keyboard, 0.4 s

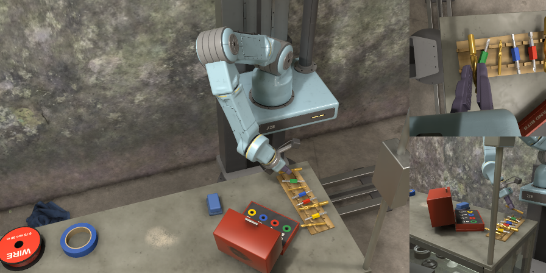R 190 1181 1066, 59 79 16, 38 -10 -92, 8. Camera 1250, -5 69 73, 100 7 0

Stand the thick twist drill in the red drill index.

> a30 r20 s50 k18 q12 j20 x8
